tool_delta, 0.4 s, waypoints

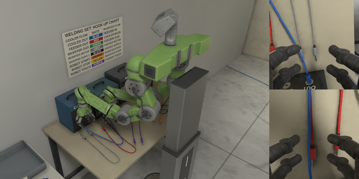R -167 1152 1387, 0 100 0, -83 0 -56, 42, tips 19 -29 147, 18 29 147, -18 29 147, -18 -29 147. L -320 1056 1239, 0 100 0, -81 0 -59, 44, tips 19 30 147, 18 -30 147, -18 -30 147, -18 30 147. Base. Camera 1227, 0 53 85, 100 -1 0

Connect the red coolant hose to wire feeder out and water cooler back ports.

R472527531500500502482t500512498i500486497m500486497r500514497 L499501501500500500499t500500500i500499500m500500500r500500500 B500500500
